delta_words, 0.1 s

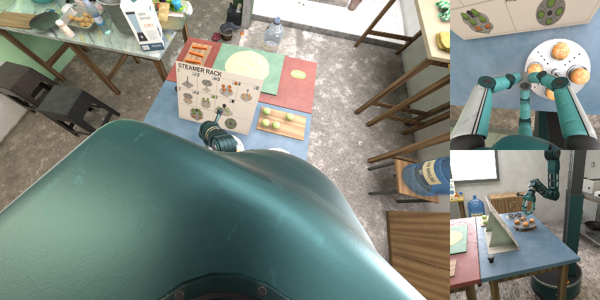R -61 645 305, -7 94 32, 61 29 -73, 17, tips 0 -17 152, 13 8 152, -15 9 152. Base. Head 37 70. Camera 793, 0 94 35, 100 0 0

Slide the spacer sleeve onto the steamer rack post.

R right 35 up 12 near 11 tipnear 11 cw 3 tipright 2 close 15t500515492i481489488m520488488
